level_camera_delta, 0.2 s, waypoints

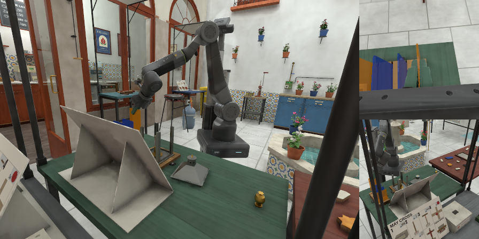R -246 212 899, -53 77 36, 56 0 83, 2. Camera 1192, 1 26 97, 100 -4 0

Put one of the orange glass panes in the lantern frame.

R520454487500500500498
